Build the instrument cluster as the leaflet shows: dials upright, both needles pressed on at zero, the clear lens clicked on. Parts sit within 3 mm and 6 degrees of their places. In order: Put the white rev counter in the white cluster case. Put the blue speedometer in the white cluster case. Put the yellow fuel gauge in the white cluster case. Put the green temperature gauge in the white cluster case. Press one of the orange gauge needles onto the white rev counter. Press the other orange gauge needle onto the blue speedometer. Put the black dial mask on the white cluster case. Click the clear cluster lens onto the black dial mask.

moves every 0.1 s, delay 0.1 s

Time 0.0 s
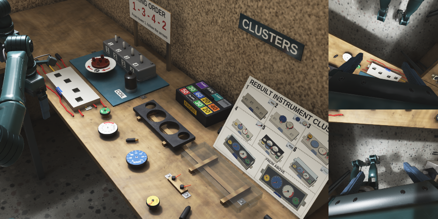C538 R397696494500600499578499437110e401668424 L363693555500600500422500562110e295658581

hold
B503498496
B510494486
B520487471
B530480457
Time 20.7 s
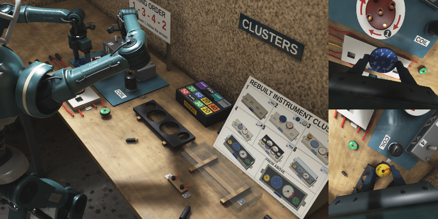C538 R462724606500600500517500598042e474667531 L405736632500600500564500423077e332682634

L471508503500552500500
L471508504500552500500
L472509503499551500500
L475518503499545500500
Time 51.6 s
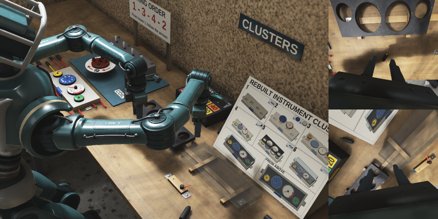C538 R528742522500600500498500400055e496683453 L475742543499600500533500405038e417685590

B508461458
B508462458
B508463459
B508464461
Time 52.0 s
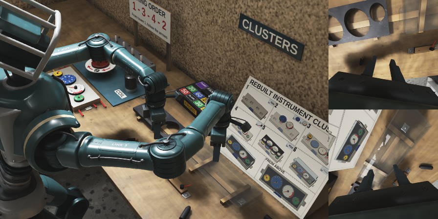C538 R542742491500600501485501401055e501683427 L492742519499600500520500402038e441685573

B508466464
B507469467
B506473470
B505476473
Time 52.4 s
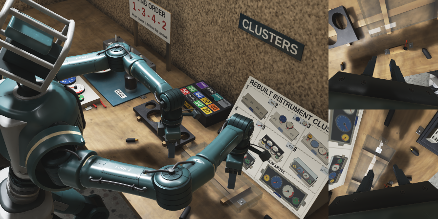C538 R551742463500600501475501403055e504683404 L505742496499600500510500400038e459685555

B505479477
B504483482
B503488487
B502493492
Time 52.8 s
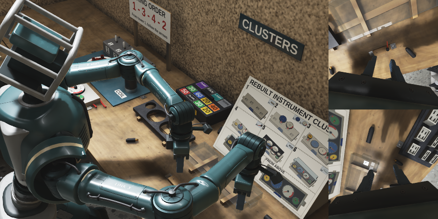C538 R555742445500600501468501405055e504683389 L511742481499600500503500400038e470685543

hold
hold
hold
hold
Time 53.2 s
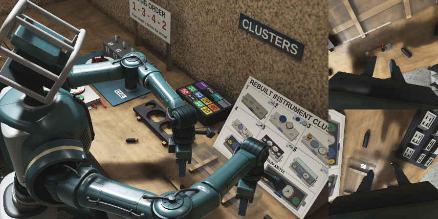C538 R556742441500600501467500406055e504683387 L513742478499600500501500400038e472685541

hold
L501512500
L501523500
L500526499500501500500
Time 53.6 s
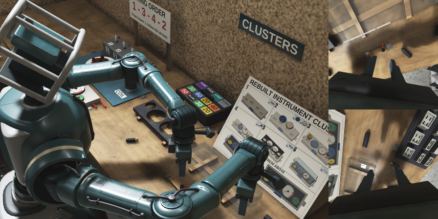C538 R556742441500600500467500406055e504683387 L513744478499600500501500400038e472686541

L500521499
L500514500
L500506500
L500502500
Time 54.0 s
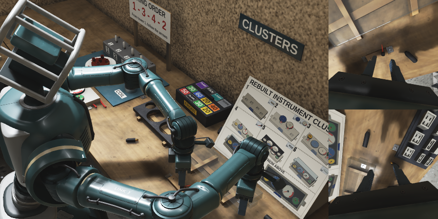C538 R556742441500600500467500406055e504683387 L513753478499600500500500400038e473691540

hold
hold
hold
hold
L502509501500500500497
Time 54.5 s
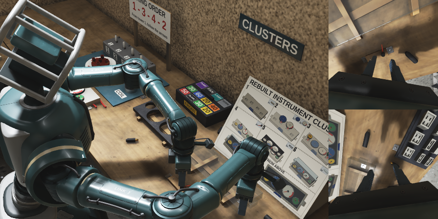C538 R556742441500600500467500406055e504683387 L513753478499600500500500400038e473691540

L503519501500500500488
L502522501
L500519500
L499511500
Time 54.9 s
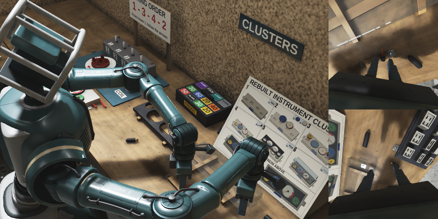C538 R556742441500600500467500406055e504683387 L514761478499600500500500400026e473694540

L500504500
hold
L500500500500500500474
hold
hold
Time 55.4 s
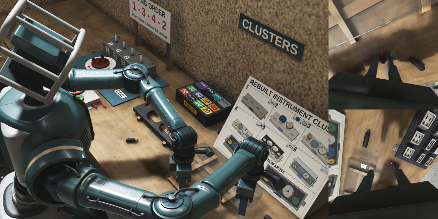C538 R556742441500600500467500406055e504683387 L514763478499600500500500400022e473696540

hold
hold
hold
L500489500
L500477501
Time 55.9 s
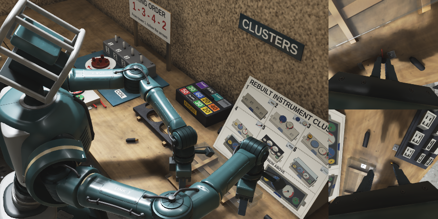C538 R556742441500600500467500406055e504683387 L513763478499600500500500400012e473696540

L498463505500498500500
L494456511500495500500
L485462528500488500500
L476476544500482501500
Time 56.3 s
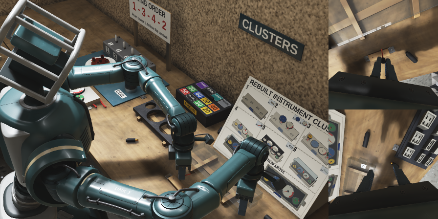C538 R556742441500600500467500406055e504683387 L512748480500600500504500400012e472688543

L471489554500478501500
L469497557501476501500
L468501557501476501500
L468501557500476501500
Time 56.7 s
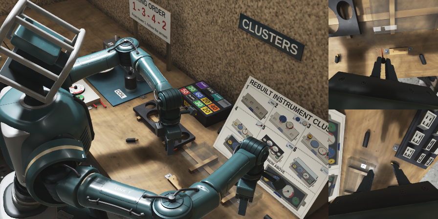C538 R556742441500600501467500406055e504683387 L501742501500600500533500406012e464683566

L468501557500476501500
L468501557501476501500
L468501557501476501500
L468501557500476501500
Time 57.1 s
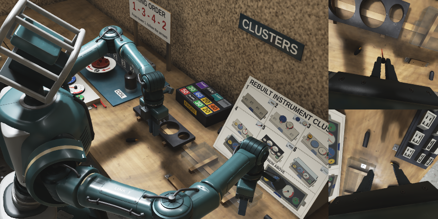C538 R556742441500600501467500406055e504683387 L488742525500600500564500423012e446683588

L468500557500476501500e440503534
L468500556501476501500e438503528
L467500555501476501500e436507522
L465501554501476501500e434509516
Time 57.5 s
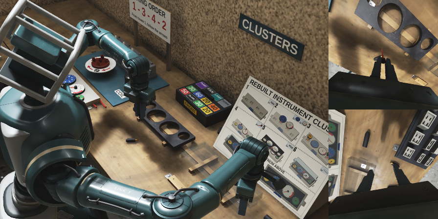C538 R556742441500600501467500406055e504683387 L474741549500600500587500450012e421684602

L462500552501476500500e430510510
L459500549500476500500
L457500547500476501500
L455500546501476501500
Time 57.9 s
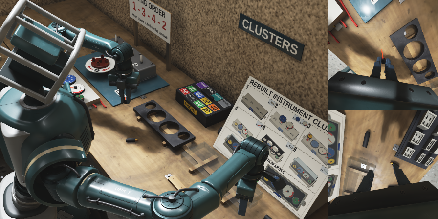C538 R556742441500600501467500406055e504683387 L457741571500600500599500484012e391689607

L454500544501476501500
L453499543501476500500
L452499543501476500500e447518474
L452500543500477501500
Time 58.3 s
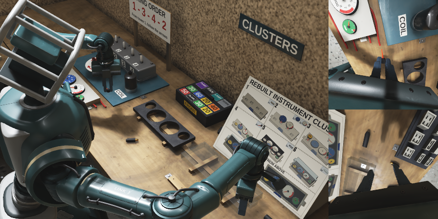C538 R556742441500600501467500406055e504683387 L437741590500600500598500520012e363696600

L453500543500477501500
L453500543501476501500e465502474
L452500543501476500500e470495475
L452499544501476500500e477491479
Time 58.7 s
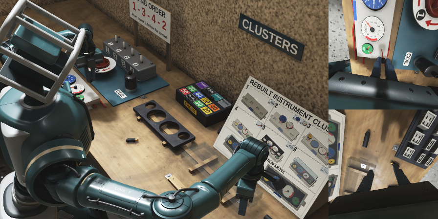C538 R556742441500600500467500406055e504683387 L416741608500600500585500552012e346701588

L453499544501477501500
L454502542501477501500
L460512536500480500500
L469521528501485500500e496503495
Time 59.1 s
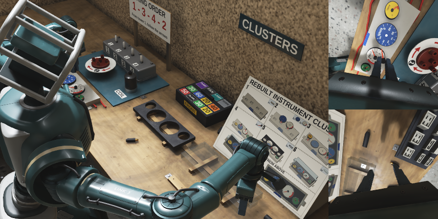C538 R556742441500600501467500406055e504683387 L396741626499600500562500578012e338698580

L483524517501492501500e498506497
L495520506501497500500
L500512501
L500506500500500500500
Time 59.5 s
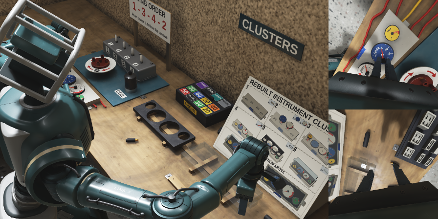C538 R556742441500600501467500406055e504683387 L387750634499600500550500587012e336699579

hold
hold
hold
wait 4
L499503499
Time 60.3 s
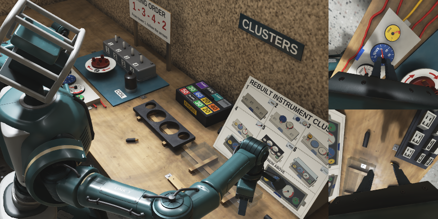C538 R556742441500600500467500406055e504683387 L387752634499600500550500587012e336699579

L497506499
L497508499
L498507499
L499506499
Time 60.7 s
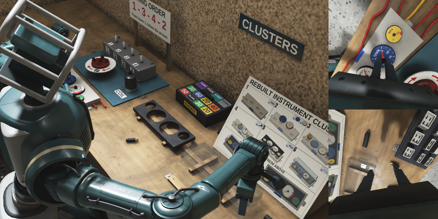C538 R556742441500600500467500406055e504683387 L386754634499600500550500587012e336699578

L499506499
L500507500
L500508500
L500510500
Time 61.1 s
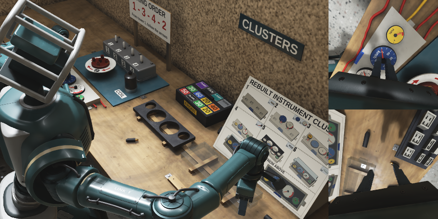C538 R556742441500600501467501406055e504683387 L386756634499600501550500587012e336699578

L500514500
hold
hold
hold
L500507500
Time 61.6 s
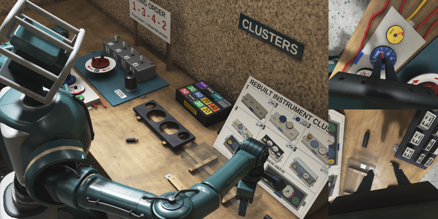C538 R556742441500600501467501406055e504683387 L386756634499600502550499587012e336699578

L500502500499500501513
L500501500
L500499500
hold
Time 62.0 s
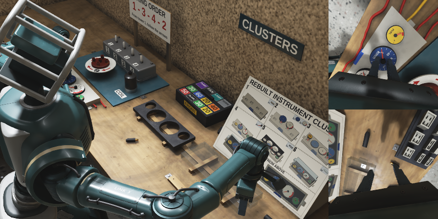C538 R556742441500600500467500406055e504683387 L386757634498600501550500587025e336699578

L500498500e500502500
L500490500e500502500
L502479499500501500503
L508468495500507500500
